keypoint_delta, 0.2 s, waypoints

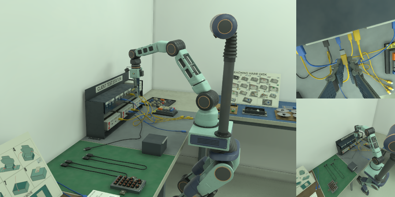R -67 532 2001, 6 100 -3, 32 1 95, 13. Base. Camera 1536, 0 27 96, 100 -2 0

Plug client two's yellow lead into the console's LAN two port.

R477505508502500513493500489 B500500500
